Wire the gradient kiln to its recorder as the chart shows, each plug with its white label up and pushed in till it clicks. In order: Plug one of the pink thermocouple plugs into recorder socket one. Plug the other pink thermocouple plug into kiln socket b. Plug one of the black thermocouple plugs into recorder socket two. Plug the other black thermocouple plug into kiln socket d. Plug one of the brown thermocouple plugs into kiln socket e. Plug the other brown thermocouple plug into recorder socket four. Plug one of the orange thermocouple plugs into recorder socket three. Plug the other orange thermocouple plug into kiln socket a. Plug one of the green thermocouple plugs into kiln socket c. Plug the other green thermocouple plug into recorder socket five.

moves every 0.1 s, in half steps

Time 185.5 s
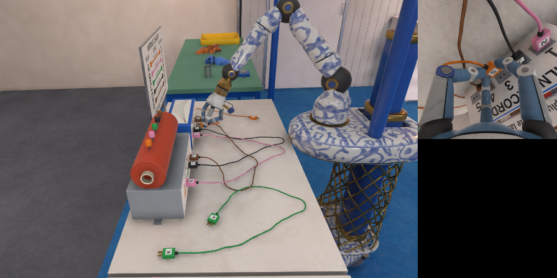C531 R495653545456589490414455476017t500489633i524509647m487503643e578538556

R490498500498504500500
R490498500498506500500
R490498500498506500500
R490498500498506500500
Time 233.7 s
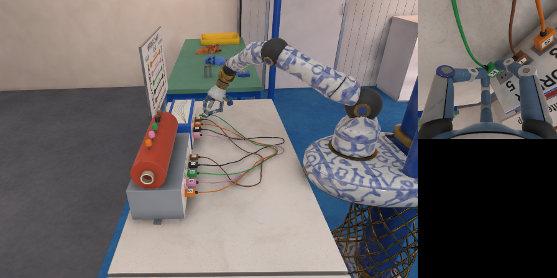C531 R496653569455589495413455480017t500490633i522511645m487503643e558565506

R492498500
R490496500502498498500
R490496500
R490496500
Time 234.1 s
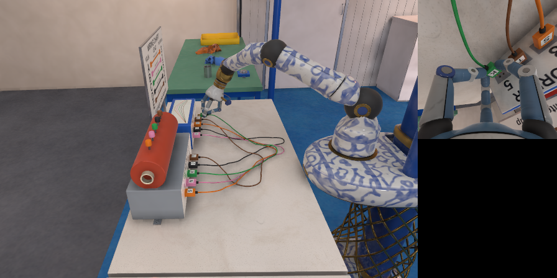C531 R494652570455589495413456479017t500490633i522511645m487503643e558567505

R490496500502500500500
R490498500
R488498500
R490498500
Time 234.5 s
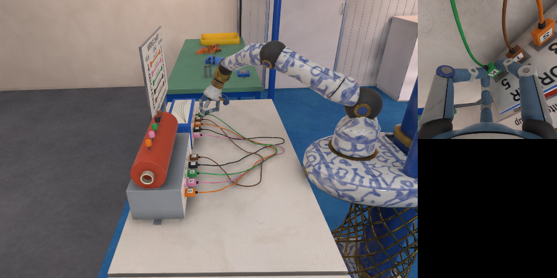C531 R492652570456590496413456478017t500490633i522511645m487503643e557568505

R492500500
R492500500500502500500
R492500500500504498500
R490500498500504498500
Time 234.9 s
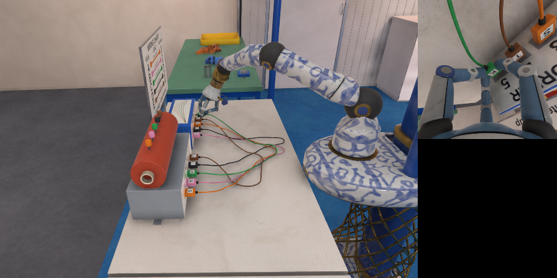C531 R490652570457590497412457480017t500489633i523510645m487503643e556569505

R486500498500504498500
R484500498500506500500
R486500498500506500500
R484500498500504498500i481498493
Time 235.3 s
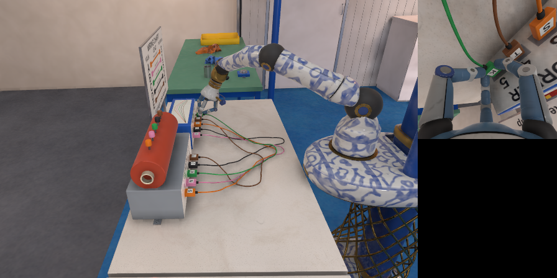C531 R489652570457590498411458483017t500488633i523508645m488502643e556570505

R482500498500504498500
R480500497500504500500t500503499
R478500497500504500500
R484502496
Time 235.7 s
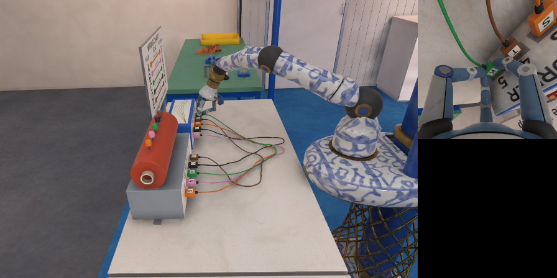C531 R487652570459591499410459486017t500487634i524507645m488501642e555572505

R492500498500498502500
R496502498500496504500
R500502498500496504500
R504500498502496502500
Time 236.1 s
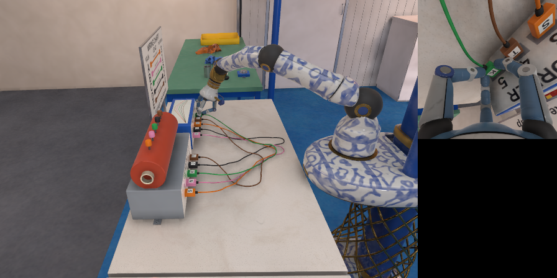C531 R488652570457590498411457483017t500488633i523509645m487502643e555571505

R504500498502496502500
Ri481497493
Ri482496493
Rt500501500
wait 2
R502500500
hold
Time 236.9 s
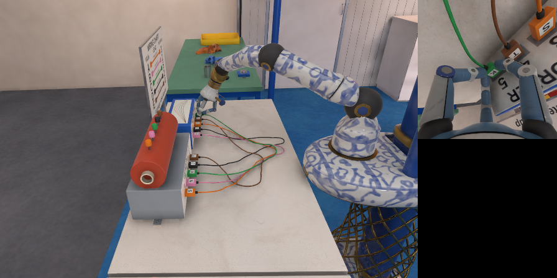C531 R488652570456590498412457482016t500489633i522510645m487503643e556570505

hold
R502498500i506504500m497503498
Ri510505499m492504499
Rm492504498
Ri507504499m492504498
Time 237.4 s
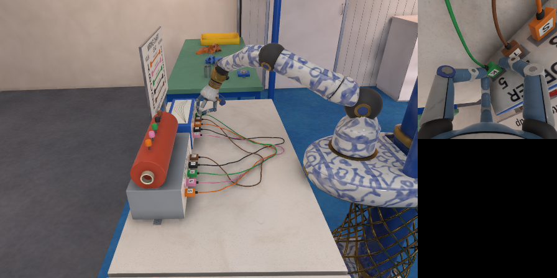C531 R489652570457590498412457482027t500490633i530514644m480507641e556569505

Rt500499500i501501500m493504500
Ri498499502m496502501
R500500498i496497503m499501502
Ri494496502m500501502
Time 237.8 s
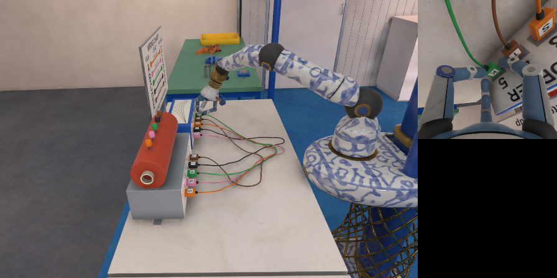C531 R489652570457590498412457482030t500489633i528514646m476509642e556569505

Ri494496501m500501502
Ri499499500m501501502
Ri502501499
Ri504502499m502502500
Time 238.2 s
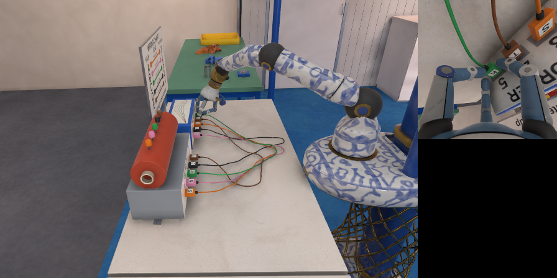C531 R489652570456590498412457482028t500489633i526512646m476509644e556569505

Ri503502499m502502498
Rm501502496
Rm498502497
R498500500m497502498
Rm495502500
Rm493502503
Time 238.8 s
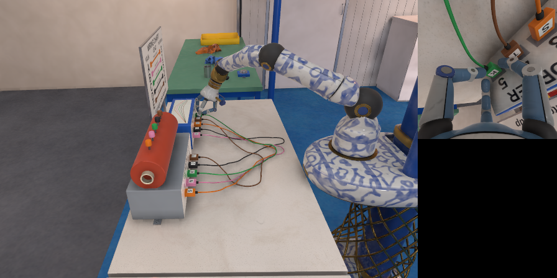C531 R488652569457590498412457482028t500489633i528514645m477509639e556569505

Rm495501504
Rm499500504
R502494500m503501503
R506486500m504502503
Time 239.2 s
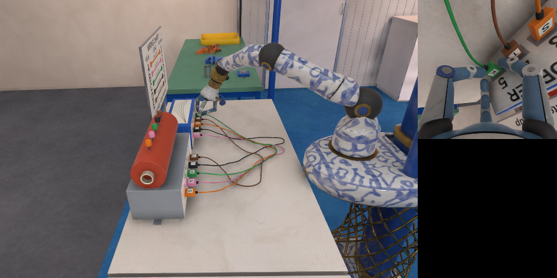C531 R489651570456590498412457482030t500489633i528514645m475508643e556569505

R518476500500498498500m505502501e502486492
R532466499502494498500i500501500
R540460497506486500500i500502501m502501501
R542460493510476500500
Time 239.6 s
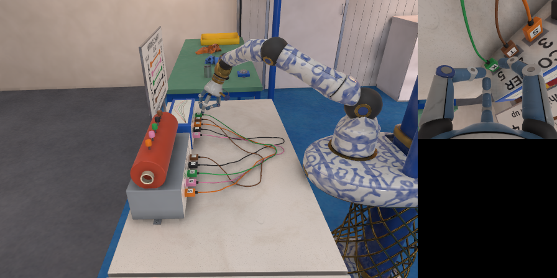C531 R494645569457590498413457477028t500489633i528515646m479511645e558563502

R540462487512468500500i499501501m501501502
R536460479514466502500
R533460475514466502500
R531458471512466502500
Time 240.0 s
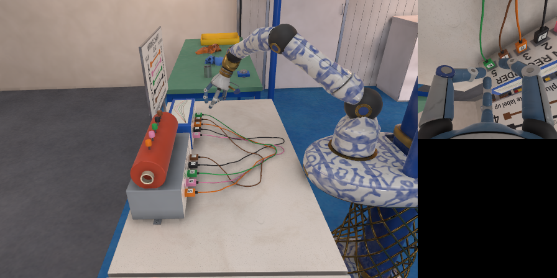C531 R502637565456590497422460453028t500489633i528516647m480512647e563552499

R527458471512466504500
R529458471512466506500
R529458469512466506500
R527460469512466506500e530464479
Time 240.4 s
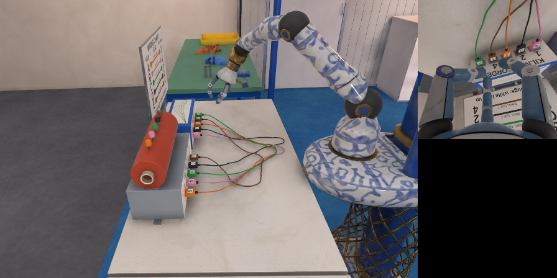C531 R508628559453588494438462431028t500489633i528516647m480512647e571542495

R527460469512466506500e530466479
R527458469510466508500
R527458471510466508500
R527458471510466510500
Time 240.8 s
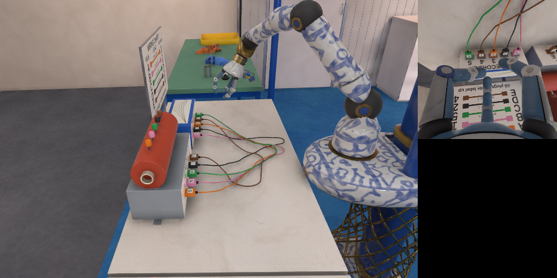C531 R514619552450586489460466415028t500489633i528516647m480512647e578535491

R525460469508466510500
R527460469506466510500
R523464473506470508500
R519468478506474508500
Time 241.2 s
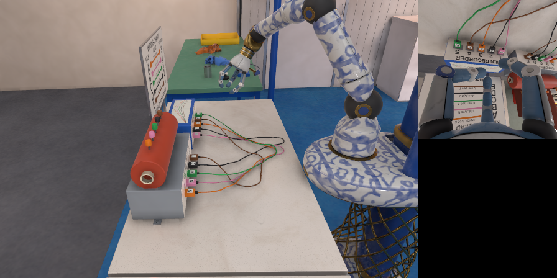C531 R519611546447583482483469406028t500489633i528516647m480512647e586529489

R516476484504480506500
R512484490502486504500
R506492494500492502500
R502496496
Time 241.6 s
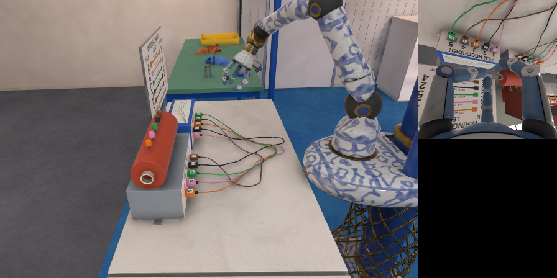C531 R522607543446582478495471404028t500489633i528516647m480512647e589527488

hold
hold
hold
hold
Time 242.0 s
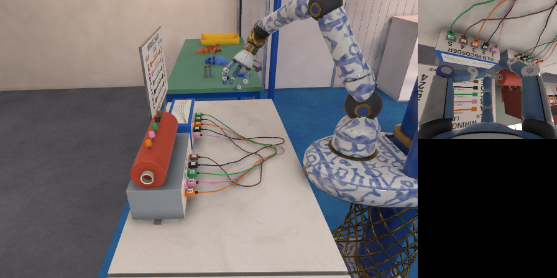C531 R522607543446582478495471404028t500489633i528516647m480512647e589527488

hold
hold
hold
hold
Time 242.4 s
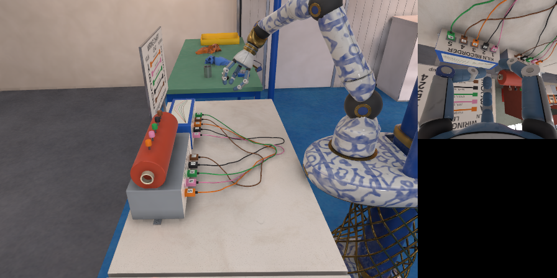C531 R522607543446582478495471404028t500489633i528516647m480512647e589527488

done
